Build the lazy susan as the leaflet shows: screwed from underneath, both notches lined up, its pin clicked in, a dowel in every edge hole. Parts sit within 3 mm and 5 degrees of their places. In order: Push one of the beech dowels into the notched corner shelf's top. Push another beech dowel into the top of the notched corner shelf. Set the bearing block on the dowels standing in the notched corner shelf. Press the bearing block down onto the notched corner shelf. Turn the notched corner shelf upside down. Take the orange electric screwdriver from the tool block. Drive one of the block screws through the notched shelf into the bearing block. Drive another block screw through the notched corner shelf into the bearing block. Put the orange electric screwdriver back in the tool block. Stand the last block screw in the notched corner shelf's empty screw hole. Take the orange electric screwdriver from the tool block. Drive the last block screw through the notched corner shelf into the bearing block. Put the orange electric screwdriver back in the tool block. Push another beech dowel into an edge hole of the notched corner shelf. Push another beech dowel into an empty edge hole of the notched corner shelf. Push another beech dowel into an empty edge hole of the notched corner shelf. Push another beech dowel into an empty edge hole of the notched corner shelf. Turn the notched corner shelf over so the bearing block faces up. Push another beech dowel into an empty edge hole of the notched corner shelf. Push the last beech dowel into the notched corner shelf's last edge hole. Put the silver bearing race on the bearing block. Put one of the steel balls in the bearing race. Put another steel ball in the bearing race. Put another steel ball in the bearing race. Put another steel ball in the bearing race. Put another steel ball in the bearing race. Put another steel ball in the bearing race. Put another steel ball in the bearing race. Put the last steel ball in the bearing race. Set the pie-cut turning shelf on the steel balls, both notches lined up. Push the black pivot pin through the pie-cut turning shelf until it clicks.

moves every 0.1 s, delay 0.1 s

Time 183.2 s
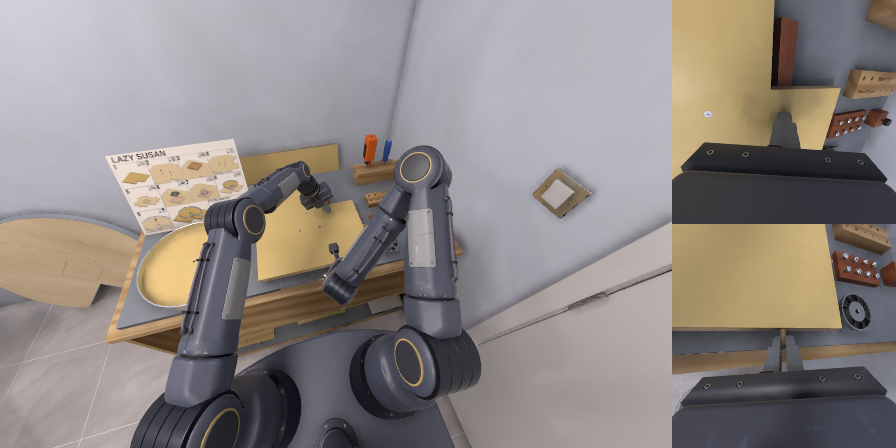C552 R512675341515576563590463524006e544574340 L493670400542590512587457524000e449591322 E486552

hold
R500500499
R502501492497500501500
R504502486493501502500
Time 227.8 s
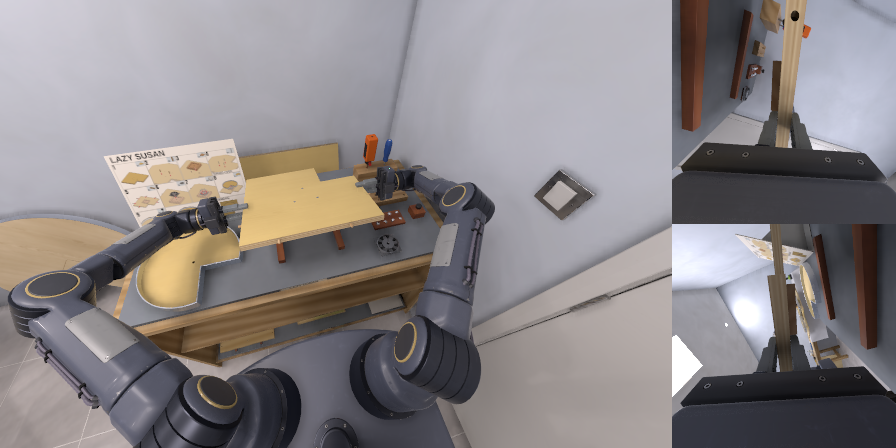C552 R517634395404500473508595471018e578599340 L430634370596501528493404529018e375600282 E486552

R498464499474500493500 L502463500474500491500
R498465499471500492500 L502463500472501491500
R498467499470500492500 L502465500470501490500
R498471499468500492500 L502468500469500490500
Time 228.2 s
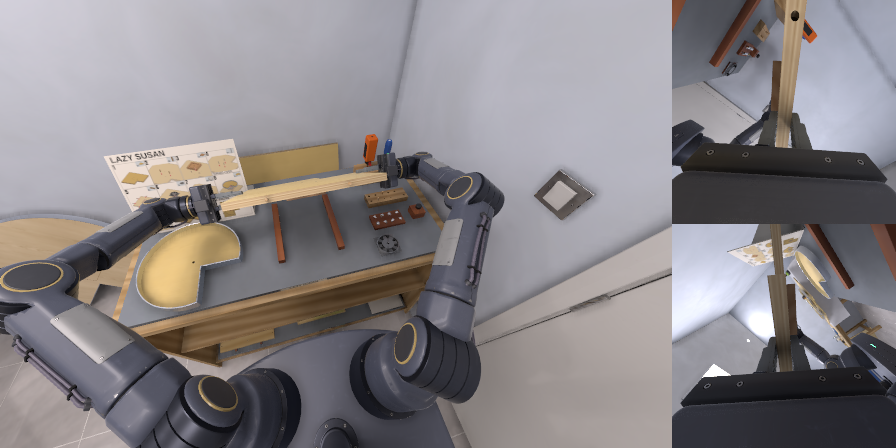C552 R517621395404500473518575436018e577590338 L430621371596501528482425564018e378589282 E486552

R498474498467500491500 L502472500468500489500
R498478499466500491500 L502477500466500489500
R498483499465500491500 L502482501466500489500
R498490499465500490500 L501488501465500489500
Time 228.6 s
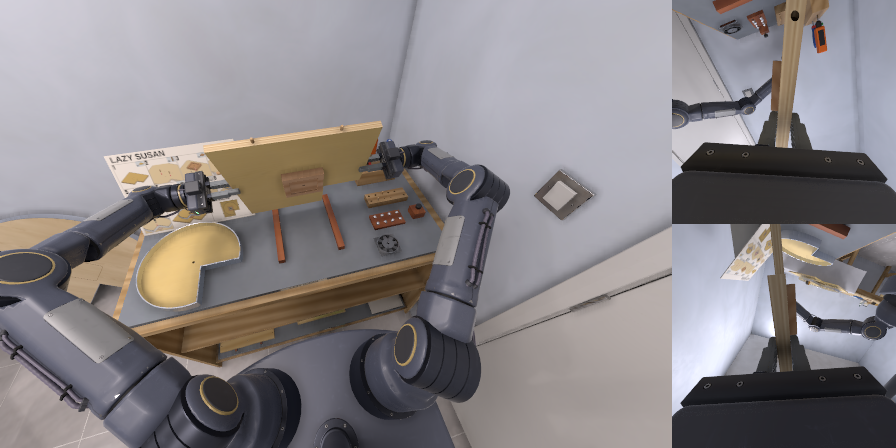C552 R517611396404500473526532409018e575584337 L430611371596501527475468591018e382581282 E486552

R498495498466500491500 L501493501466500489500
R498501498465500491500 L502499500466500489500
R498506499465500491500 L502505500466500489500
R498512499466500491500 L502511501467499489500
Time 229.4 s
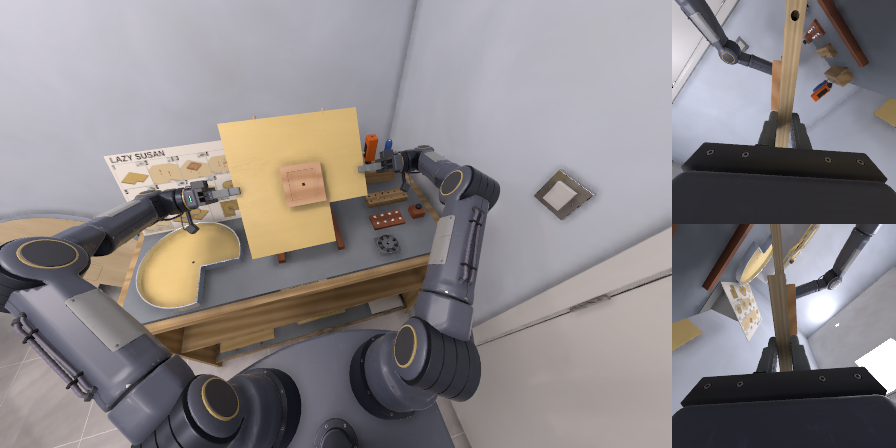C552 R517618396404500473519430431018e572587339 L430618372597501526481569569018e385581287 E486552

R498529499472500492500 L501528501472499491500
R498529499474500493500 L502528501475499492500
R498531498476500494500e491523509 L502529500476499493500
R498529498479500494500 L502527500480499494500
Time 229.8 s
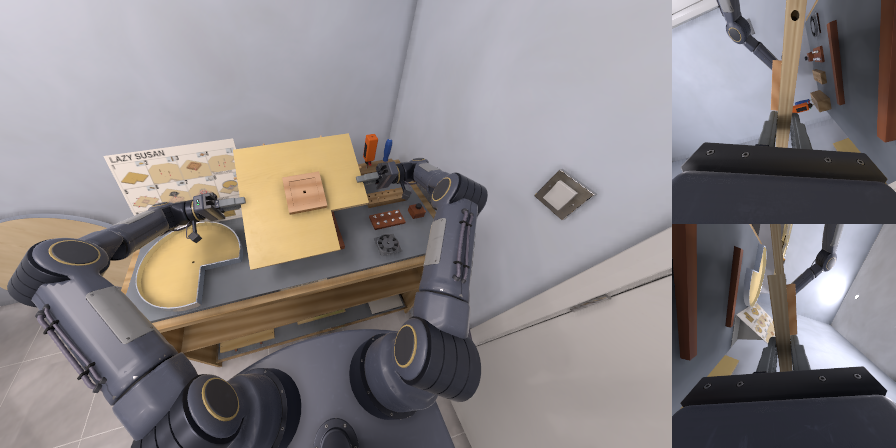C552 R517631396404500473509406467018e571595342 L429631372597500526491594533018e385589291 E486552

R498528498482500495500 L501527500482499494500
R498526498485500496500 L501525501485499495500
R498524498488500497500 L502523501488499496500
R499514498493500498500 L502513500
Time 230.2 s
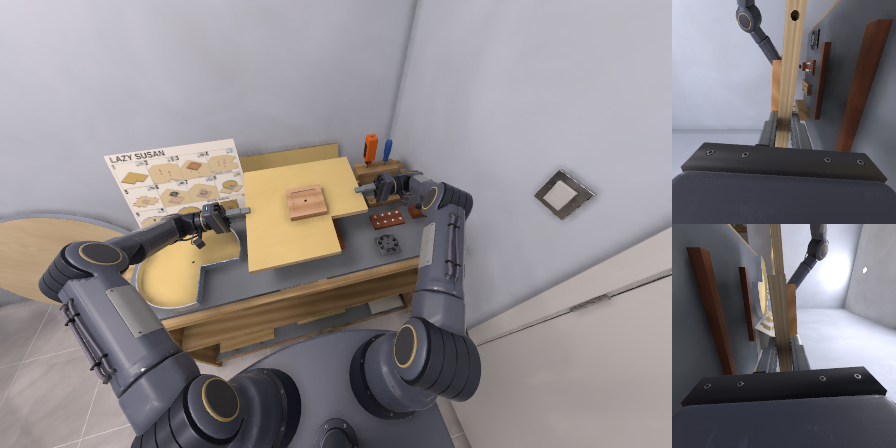C552 R517644397404500473502400494018e568604344 L429644372597501526498600506018e386597295 E486552

L502501499499499499500
R498496497
hold
R498498498500500500540 L502498501500499499540
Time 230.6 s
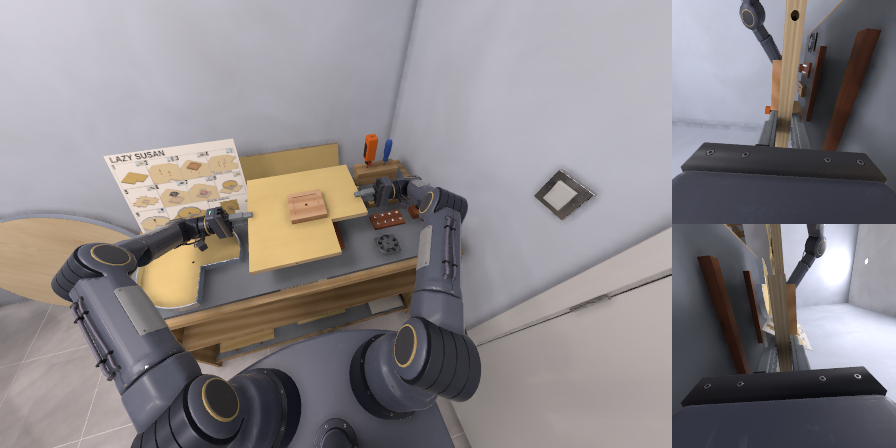C552 R517649396404500473500400500018e568607345 L429649372597500526500600500018e386600296 E486552

R498499498500500500540 L502498501500499499540
R498498498500500500540 L502496500501499500540
R498496498501500500540 L502495500501499500540
R498496498501500500540 L502496499501499500540
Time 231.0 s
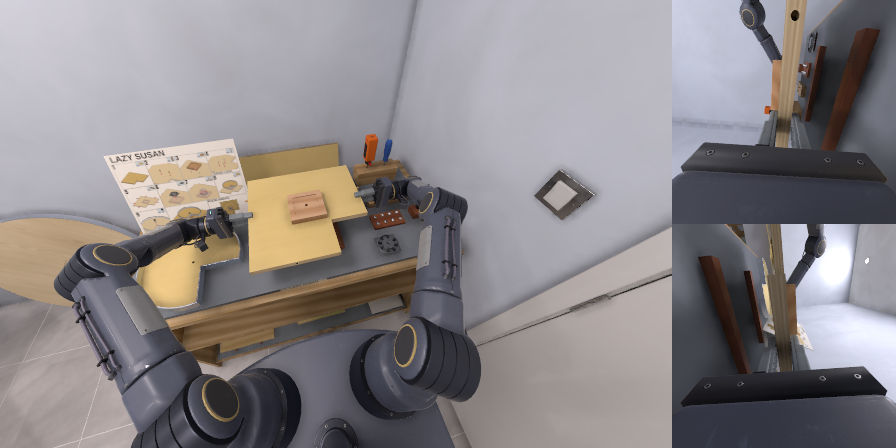C552 R517649396404500473499400501019e568607345 L429649373597500526500600500025e386600296 E486552

R498496498500500501540 L501496499501500499540
R498496498500500501540 L501495499500500499540
R499496498500500501532 L501495499500500499524
hold
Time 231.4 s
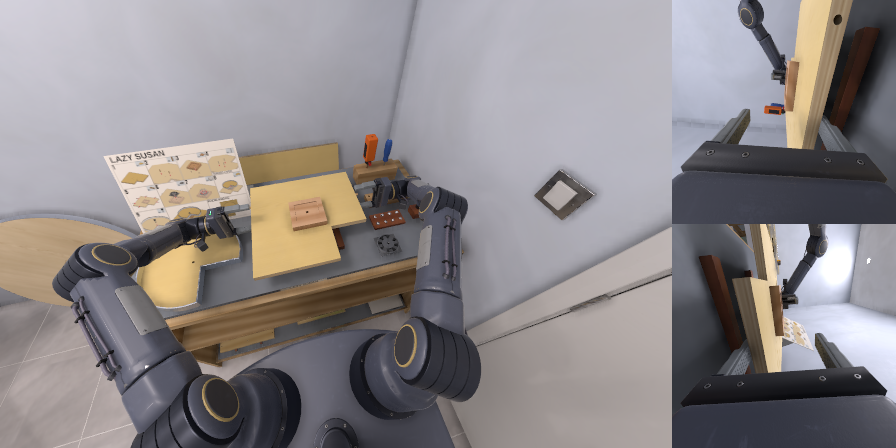C552 R516649396404501474499400500098e568607345 L429649373597501526499600499106e386600296 E486552

hold
R499497498500500500500 L502497499
R497502497501500496500 L503502500500500503500
R495507497502500492500 L506507500498500509500
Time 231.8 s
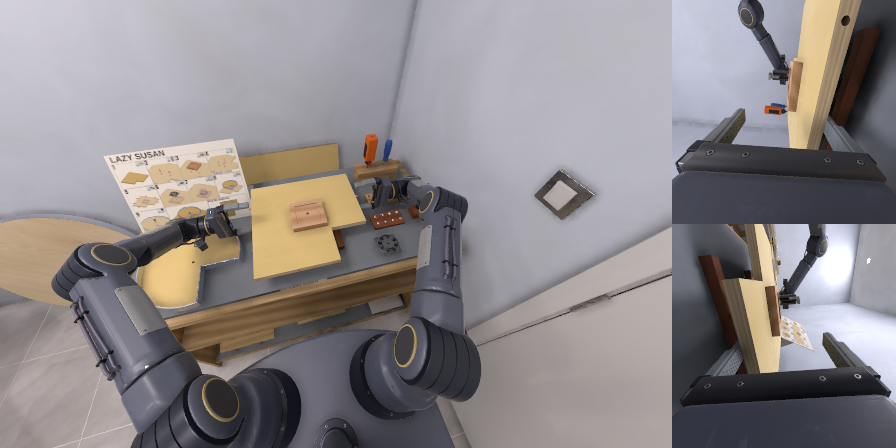C552 R517649396404501474499400500110e568607345 L429649373597501526499600499110e386600296 E486552

R493511496503500488500 L508510501497500513500
R492514496504500486500 L509512501496500515500
R492515496505500485500 L508513501496500516500
R492515496504500485500 L508513500496500516500
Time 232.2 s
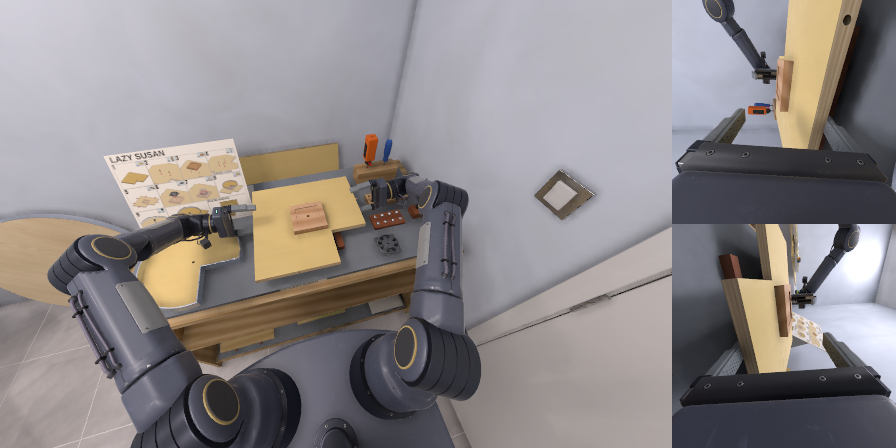C552 R514655396405519474482402495110e565600345 L432654374595520526481598495110e389594298 E486552

R493514496504500487500 L507514500496500515500
R494513496503499489500 L507513500496500514500
R495513497503499490500 L506513500497500512500
R497510498502500493500 L504511500498500509500
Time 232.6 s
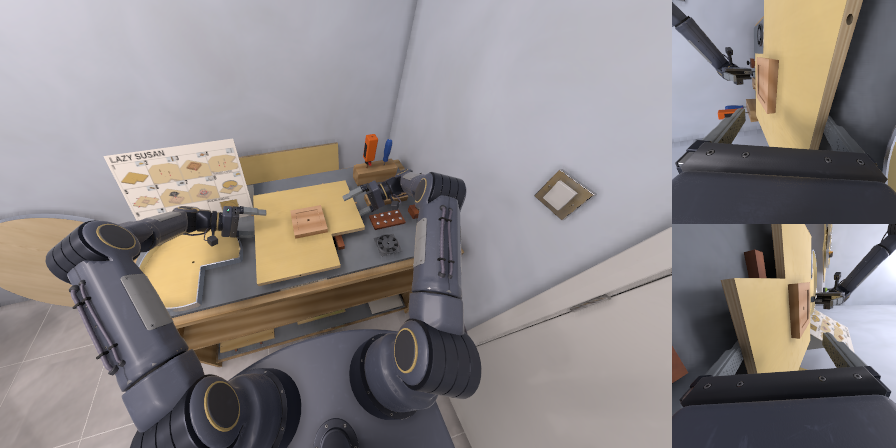C552 R512662395411539476462408490110e561594345 L434662374587543524459590488110e395586300 E486552

R501505499502500496500 L500508499499500506500
R507500500501500497500 L496503497499500504500
R512498501 L490498496
R514497502 L486497495
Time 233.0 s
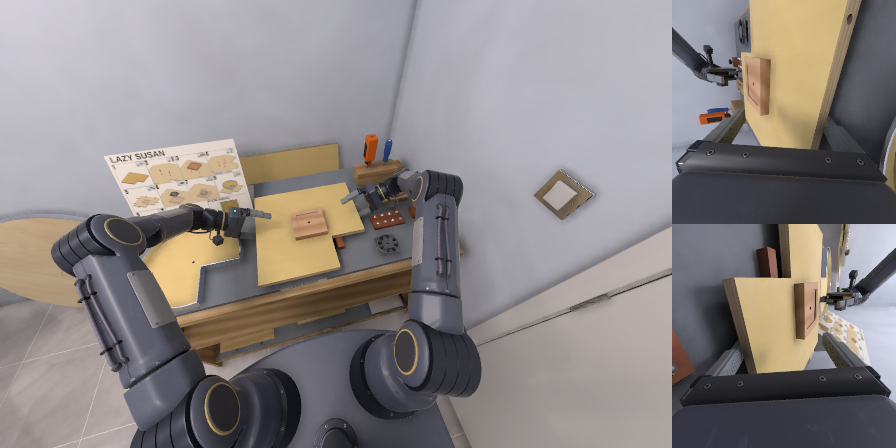C552 R512665396415547477455412488110e559592345 L435665375582552523450585487110e398584302 E486552

R515495503 L484495495
R515493503 L485492495
R510495501 L490493496
hold
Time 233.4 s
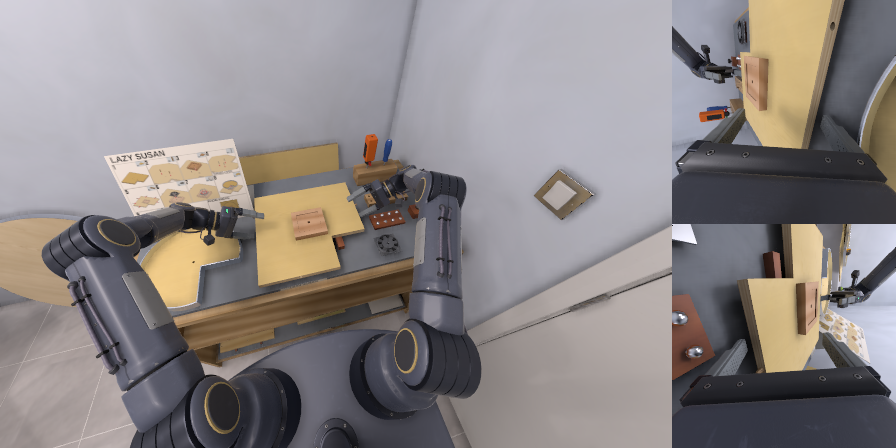C552 R518663397415547477454412488110e561593345 L429663373582553522449585486110e396583300 E486552

hold
hold
hold
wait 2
R502485499 L498485498
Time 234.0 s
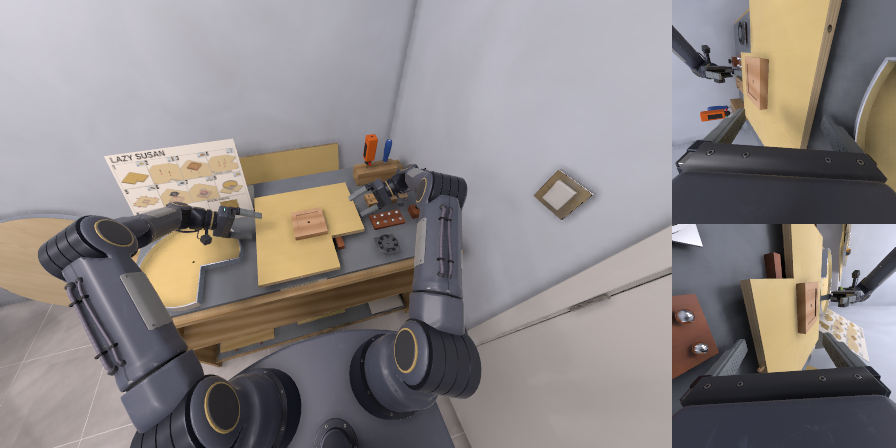C552 R519663398415547477454412488110e561593345 L428663373582553522449585486110e396583300 E486552

R505470499501499501500 L497470499501500500460
R506461496507496502500 L510465503505501502460
R505461492514493503460 L527469510509502504460
R502472486523488506460 L545483517513503506500
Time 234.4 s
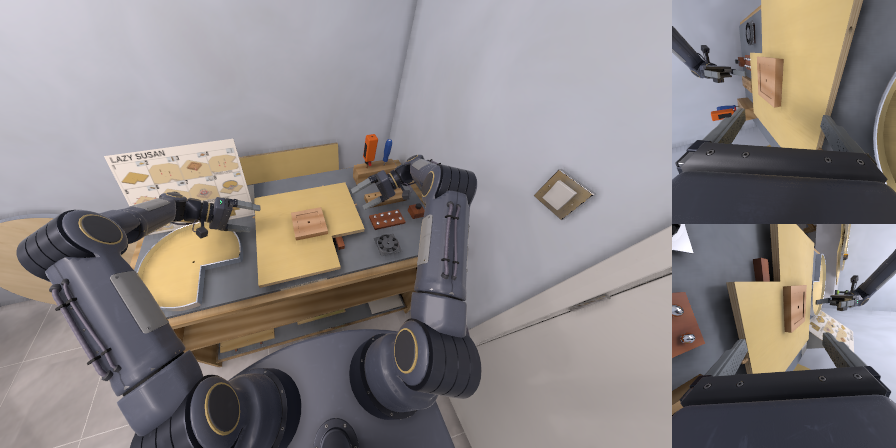C552 R521651397415547477457412480110e563587342 L431652374581553524447584491108e397577297 E486552

R499484481530483508460 L558496522517504507460
R497492479533481508460 L563502524518505508460
R496491478534481508460 L565503525518505509500
R497491478534480508460 L565503524518505509500
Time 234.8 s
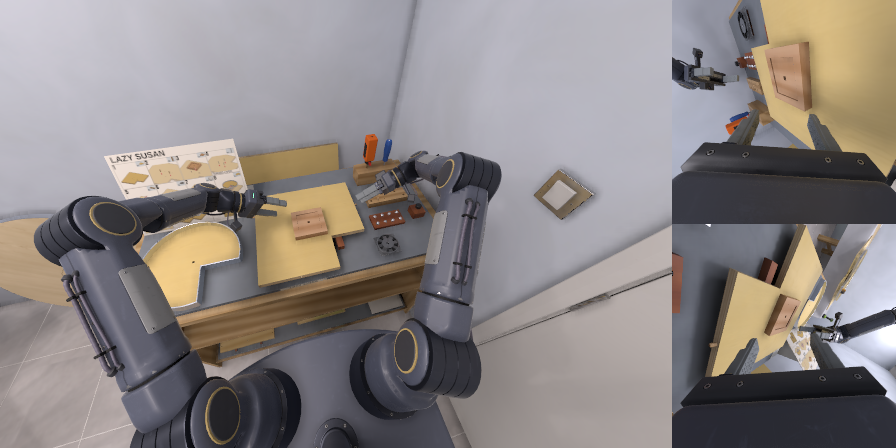C552 R520644389415548477477427435070e566576337 L455650384577555532438577515070e406572300 E486552

R497492478534480508460 L564503524518504509500
R497492478534481509460 L563503524517504510500e529510519
R497491477534480509461 L564502524517505511500
R497491478534480508500 L563502525517505511500
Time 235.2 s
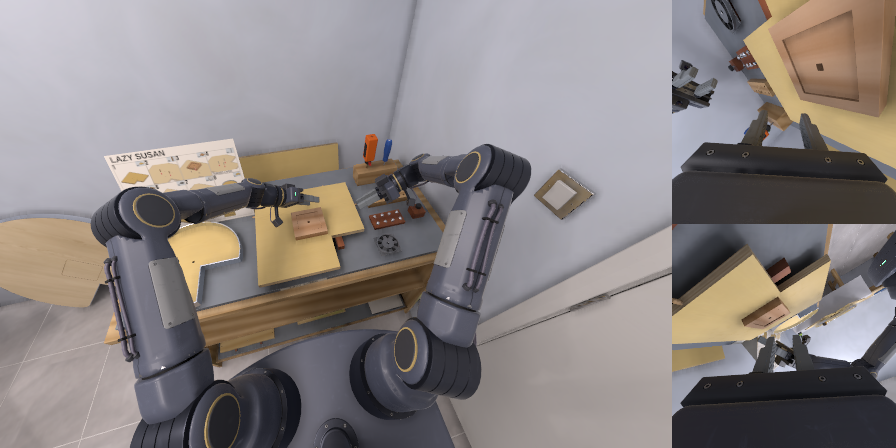C552 R519641380416549477507468405017e570567330 L483651395571557541430561537046e417574308 E486552

R497492479533480508500 L563502525517504511500
R501494479533480505500 L563503524517504512500
R505495480534480502500 L563503524516505512500
R514498482533479497500 L564503524516505512500
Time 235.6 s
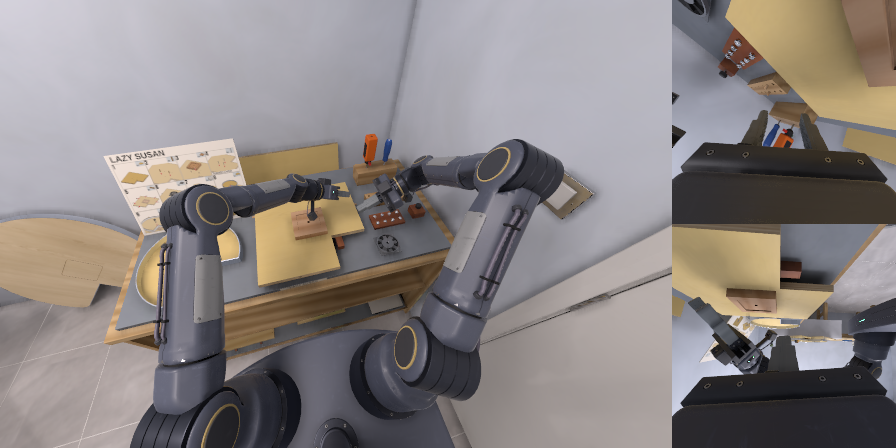C552 R518638371418552477537518409000e574561323 L510652406565558550425537555046e437578316 E486552

R522501485531478490500 L562506524515504512500
R528504488530478485500 L558515523514504512500
R532505490528478481500 L551523520513504511500
R533505491524477479500 L538524515510503509500
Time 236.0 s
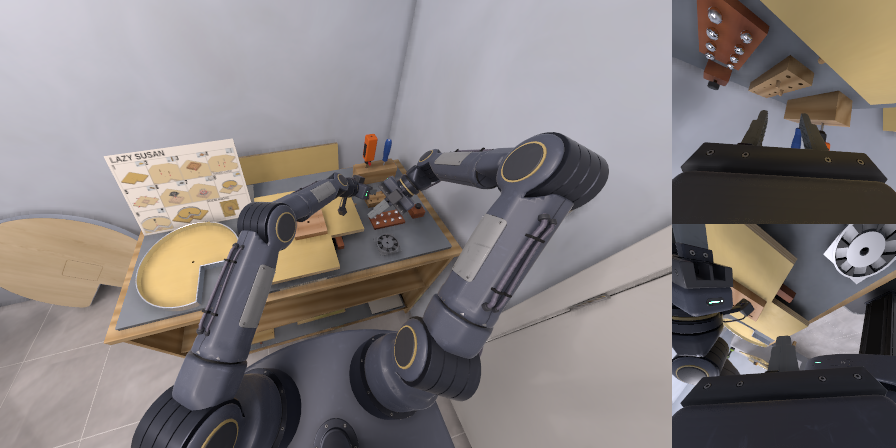C552 R529639366435574482567545441000e575553313 L536657417558558557425511566046e465590318 E486552

R532504491522476478500 L524518509506502506500
R533504491520474477500 L512510503503501503500
R534504491517473476500 L503503500
R533503491514473477500
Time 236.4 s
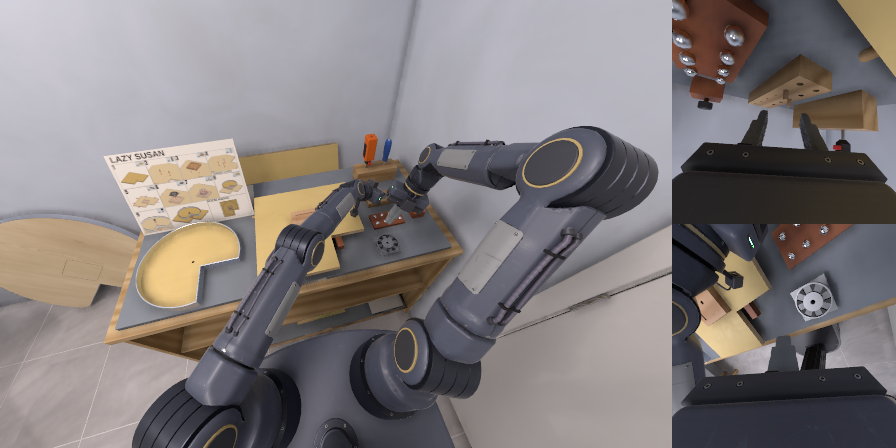C552 R543642362467594491594531485000e572545303 L545664421556558560427500568046e480609317 E486552

R531502491511473479500
R525501493507478483500
R518500495504485488500
R509500496502492494500
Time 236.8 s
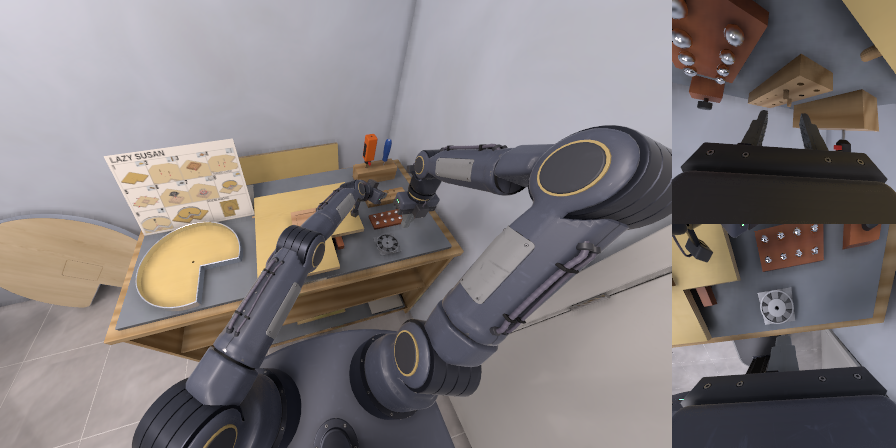C552 R555643360496600499597504522000e571541296 L545664421556558560427500568046e480610317 E486552

hold
hold
R499499499
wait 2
L498498497
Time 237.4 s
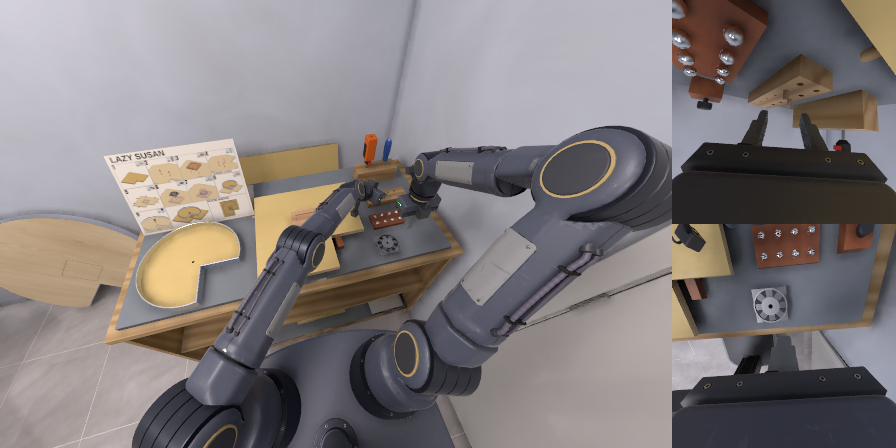C552 R557643359499600500596501527000e571540295 L545664421556558560427500568046e480610317 E486552

R498499498
hold
L499499498
hold
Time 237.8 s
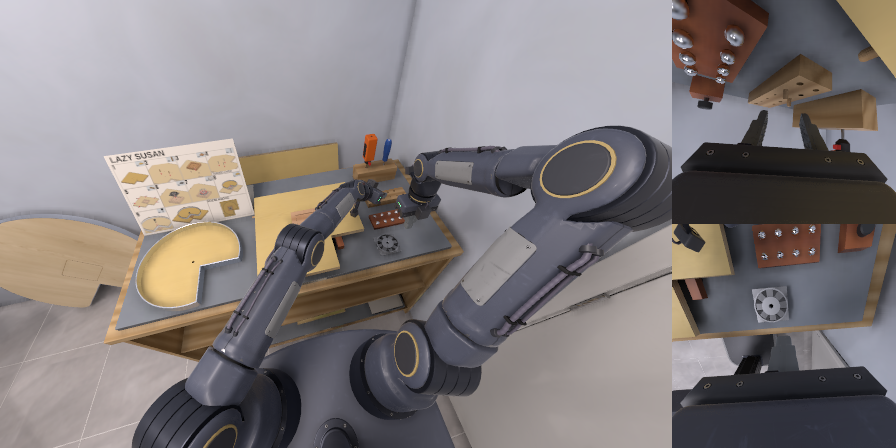C552 R557643359499600500596501526000e571540295 L545664421556558560427500568046e480609317 E486552

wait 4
L499507498501500500478
L499514497
L498517498
L498513499
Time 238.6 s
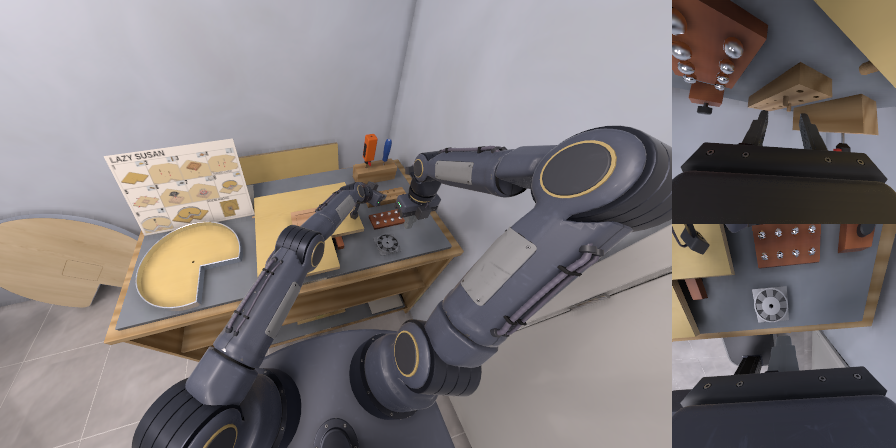C552 R557643359499600500596501526000e571540295 L545667420556557560427500568038e480610317 E486552

L499508498
L499501498
hold
hold
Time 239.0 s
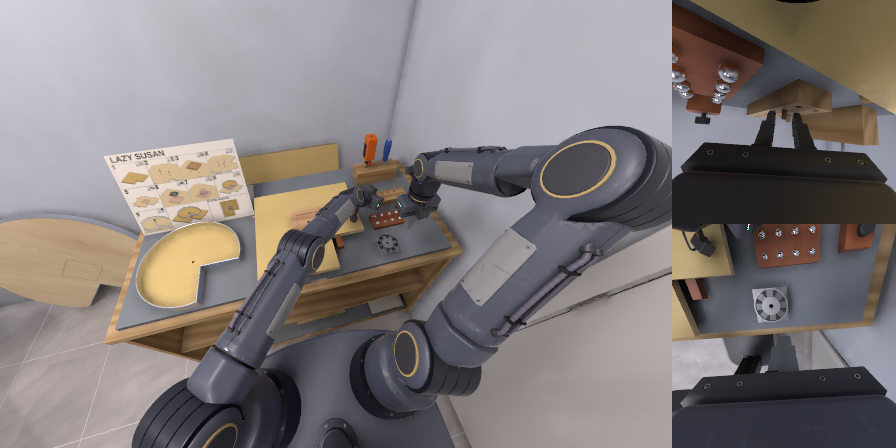C552 R557643359499600500596501526000e571540295 L545671420556557560427500568024e480614317 E486552

L499498498500500499476
hold
L499499499
hold
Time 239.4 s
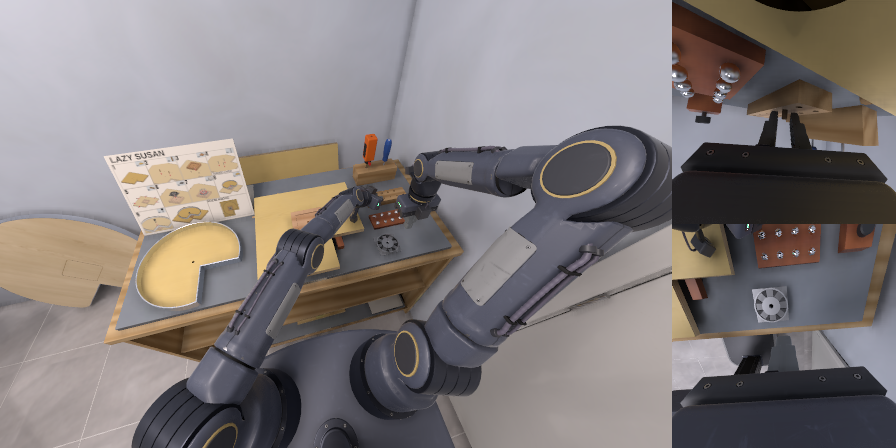C552 R557643359499600500596501526000e571540295 L545671420556557560427500568010e479613318 E486552

hold
hold
L499497498
L498488497500500501500
L496476496502502503500
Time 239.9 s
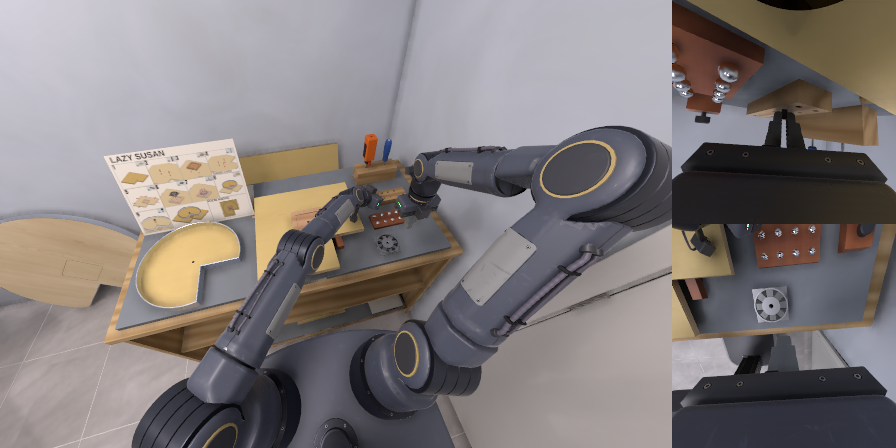C552 R557643359499600500596501526000e571540295 L545671420556557560427500568006e479614318 E486552

L487464492506508508500
L477459485510515514500
L467454479514521519500
L461458474516525522500
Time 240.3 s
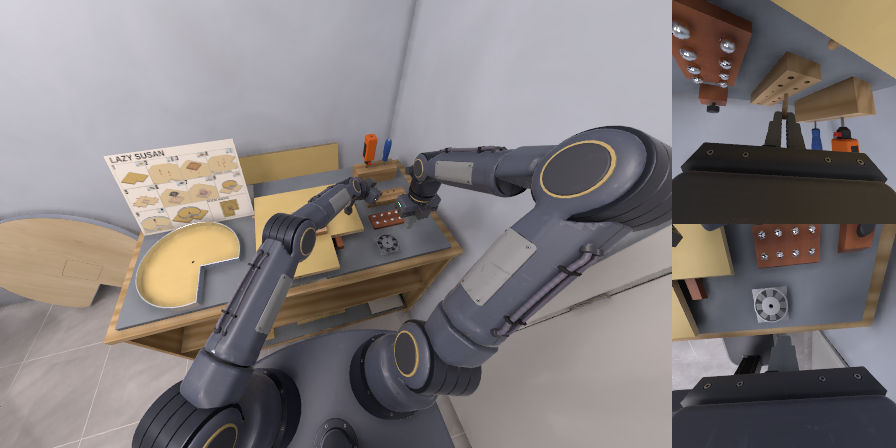C552 R557643359499600500596501526000e570540295 L540658417556558559436486575006e473595317 E486552

L456471471517527523500
L452485469518529524500
L450496468518530523500e442477493
L449499468518529522500e442484492
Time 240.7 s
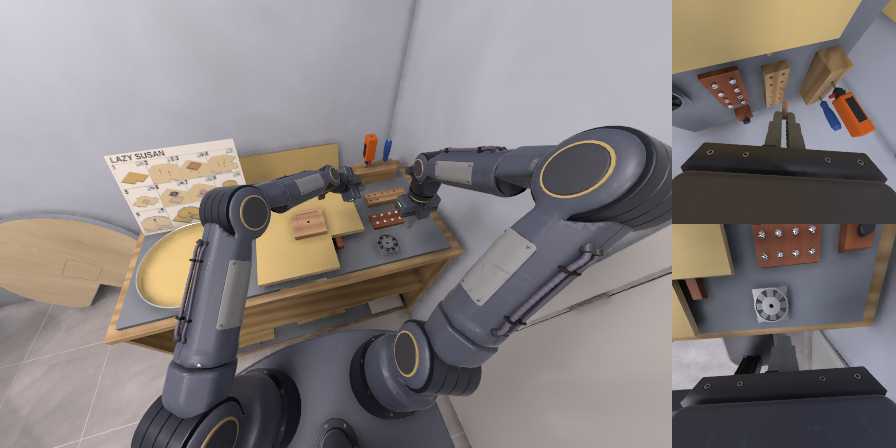C552 R557643359499600500596501526000e571540295 L522646406557563553478450584006e453574314 E486552

L448500467518530521500
R497500498 L448501467518531521500
R484503499500500502500 L450501468517531519500
R469508500499500505500 L449501468517531518500
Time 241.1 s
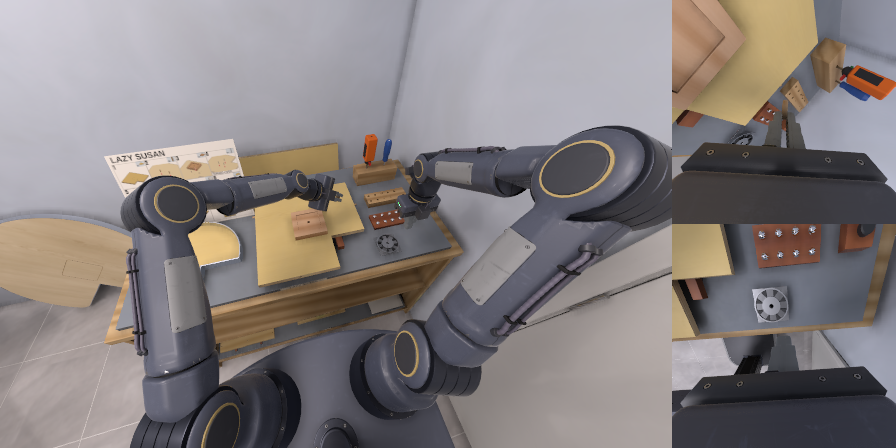C552 R557643359499600500596501526000e571540296 L501646392557568545532431564006e429568308 E486552

R451514500498500508500 L447501467518533518500
R438518500497500510500 L447501467519533518500
R432519500497500511500 L448501468518533516500
R431519501497500512500 L448501468518533515500
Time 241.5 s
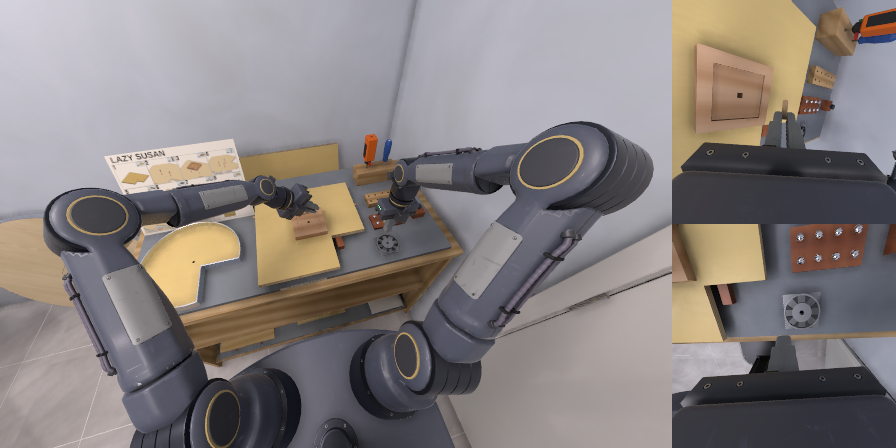C552 R538649360489599497596512526000e568543303 L480646378558573537571433521006e408567298 E486552

R430519501497500513500 L448501468518534515500
R432519501497500512500 L449501468518534514500
R435521501498500512500 L449501468518534513500
R439523501498500511500 L449502467518534512500e465516465
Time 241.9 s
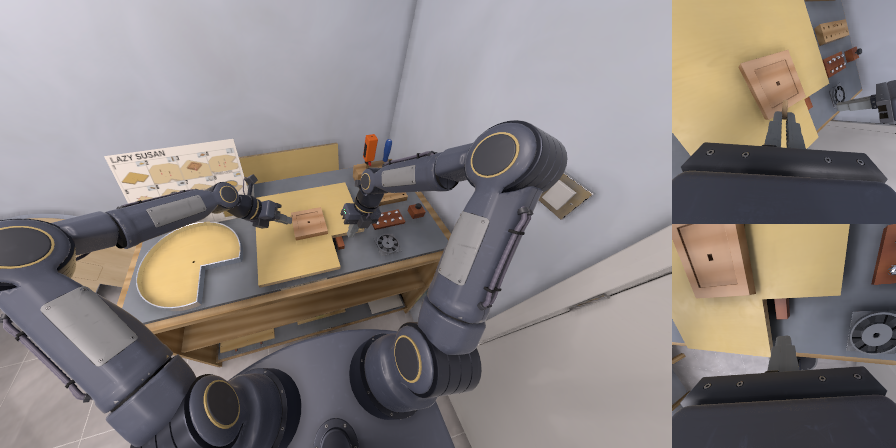C552 R508658360472596492592529525000e561550317 L458646365557577529581453465006e391569285 E486552

R456524500498500508500 L450506468518534511500
R472523500499500505500 L450513469517534510500
R487518500500500503500 L454525471516533509500
R497513500 L462535476514529507500
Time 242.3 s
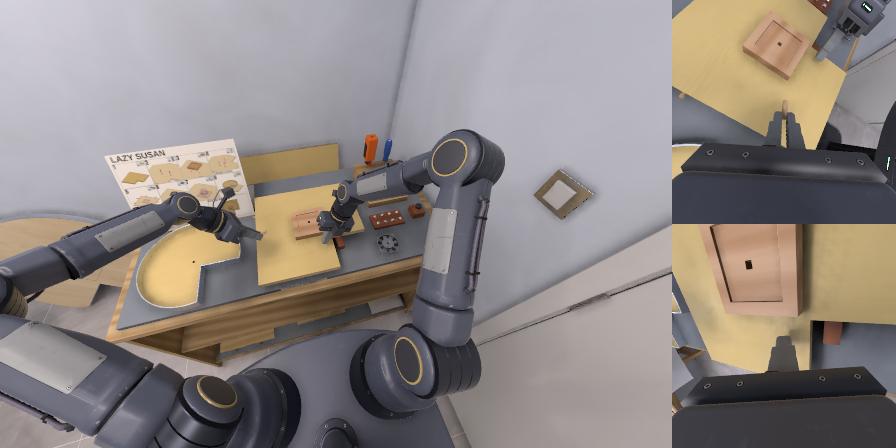C552 R488668360461591489588541524000e554560329 L437649351556580521557481420006e377576270 E486552

R501512500 L471533481511522505500
R502516500 L481524488507514504500
R502517500 L491513495504507502500
hold
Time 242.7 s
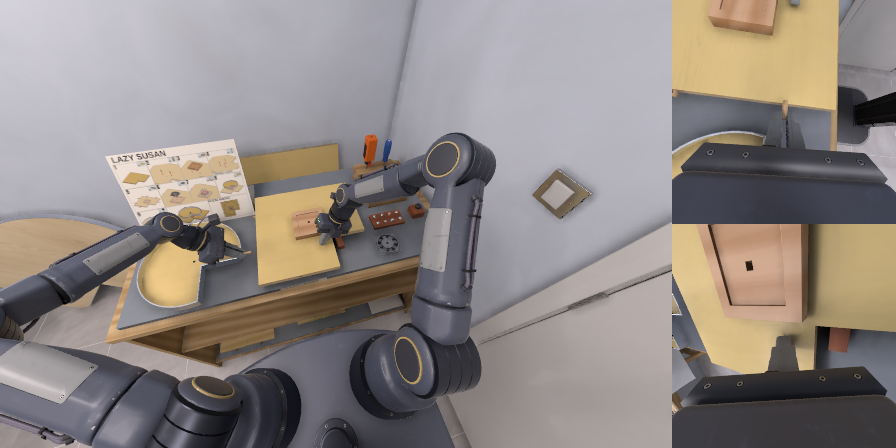C552 R487670361459591489587542524000e554563332 L424662344556582515528499404006e370587265 E486552

hold
hold
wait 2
L501500502
L501500503
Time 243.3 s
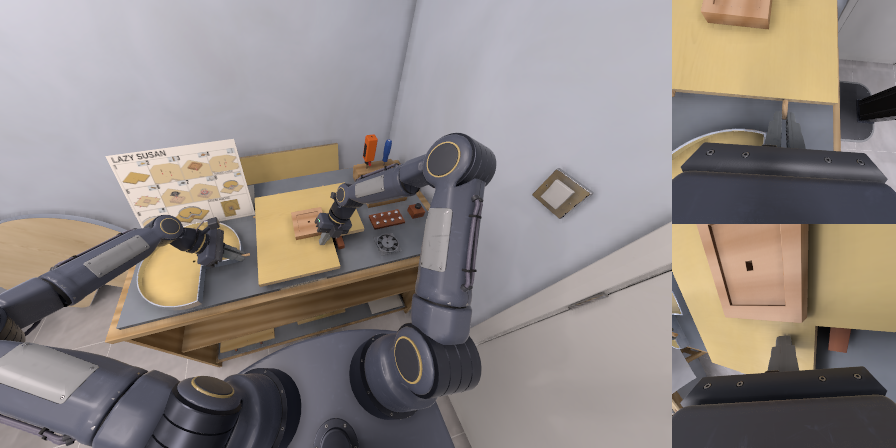C552 R487670362459591489587543524000e554563332 L423663343556582515526500403006e370588264 E486552

L501500503
hold
hold
hold
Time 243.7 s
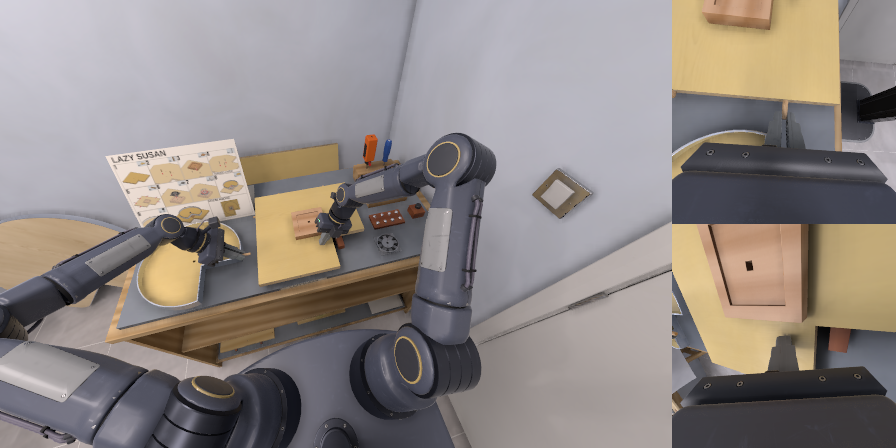C552 R487670361459591489587543524000e554563332 L423663344556582515526500403006e370588265 E486552

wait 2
L502510501500501501500
L502520501
L503524501
L503522501499500500500
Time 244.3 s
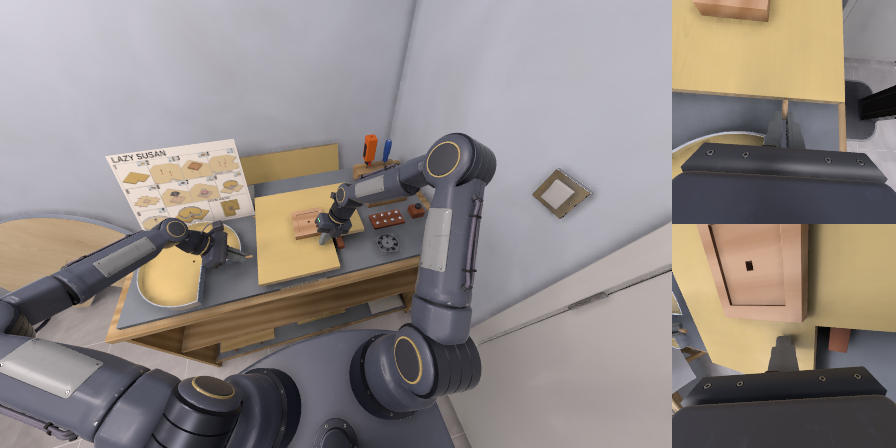C552 R487670361459590489587543524000e554563332 L424669344555582515525501403006e370590267 E486552

L505515502
L508507503
L510502503
L510500503
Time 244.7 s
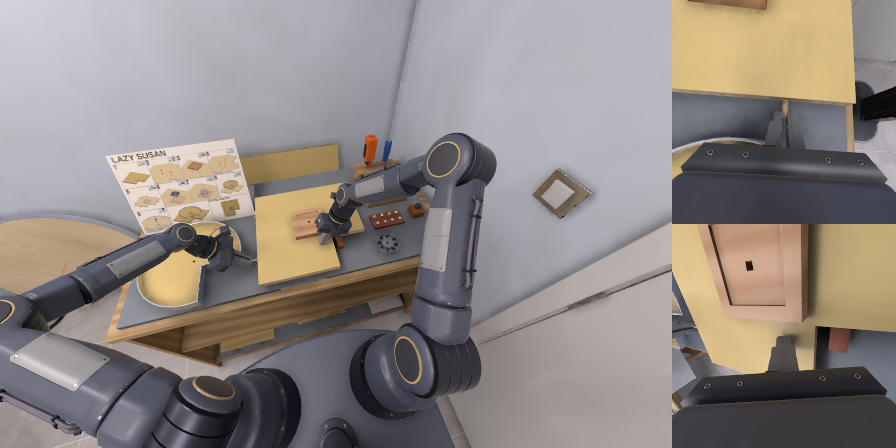C552 R487670361459591489587543524000e554563332 L426674345556582514525500403006e370594269 E486552

hold
hold
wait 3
L503499502500501500514
hold
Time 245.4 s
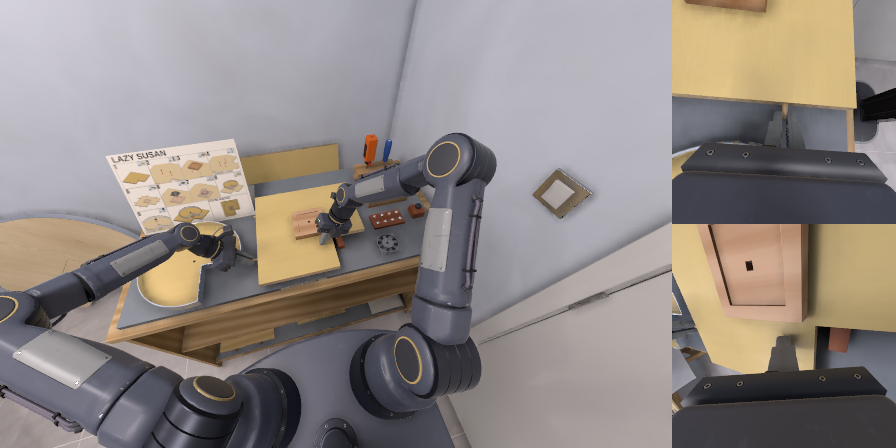C552 R487670362459591489587542524000e554563332 L428675345555582514525500403006e370594271 E486552

hold
hold
L501500500
hold
L496500499500500501500
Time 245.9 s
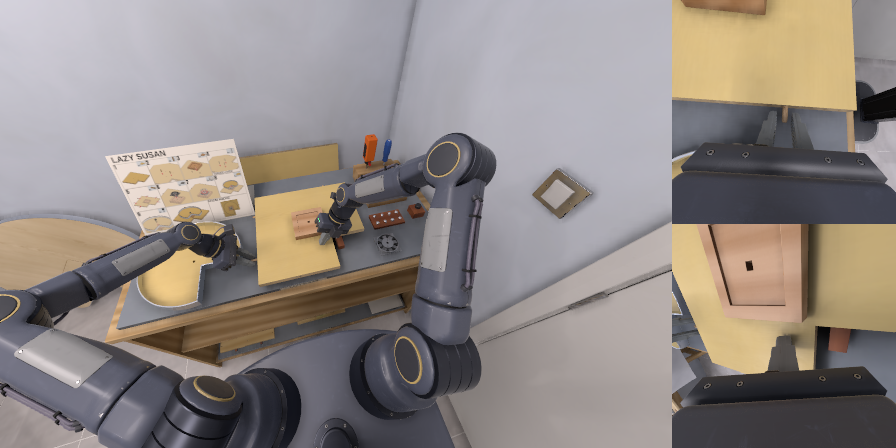C552 R487670361459590489587543524000e554563332 L428674345555582514524500403020e370594271 E486552

L488500498500500503500
L487502497498500509500e504488501
L492503498495500519500e517472517
L497504499492500527500
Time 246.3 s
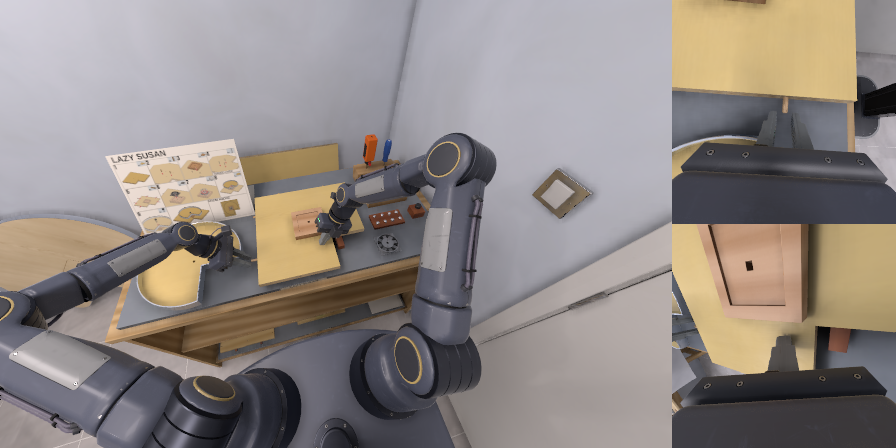C552 R487670362459591489587542524000e554563332 L424675344550586513524500403020e371591271 E486552

L498502500492500531500
L497501501493500528500
L497500501495500521500
L498500500497500514500
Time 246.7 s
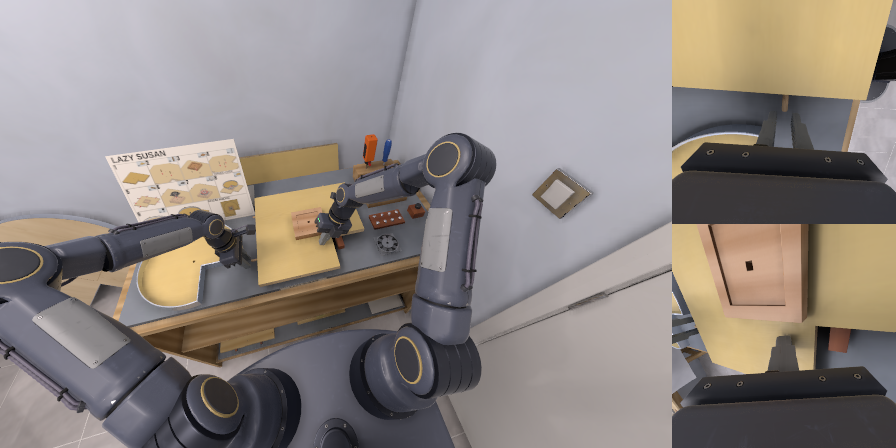C552 R487670361459590489587543524000e554563332 L423676344512599503524500403020e385575284 E486552

L499500500
L500500500500500502480
hold
hold
